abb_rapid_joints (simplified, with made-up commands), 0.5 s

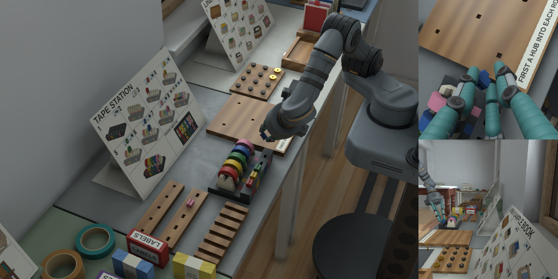R joints 32 -111 39 97 -56 84 -83, 396 171 89, 42 -45 -79, -48 -85 23, 26. Torso joints 667. Base. Camera -15 1418 1232, 33 -67 -67, -90 -44 -1
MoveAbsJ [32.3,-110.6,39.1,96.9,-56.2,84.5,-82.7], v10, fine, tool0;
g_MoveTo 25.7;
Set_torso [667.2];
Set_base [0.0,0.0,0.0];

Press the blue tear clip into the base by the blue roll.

MoveAbsJ [38.7,-115.3,36.7,95.7,-51.0,77.7,-64.6], v60, fine, tool0;
g_MoveTo 0.1;
Set_base [0.0,-0.1,0.0];
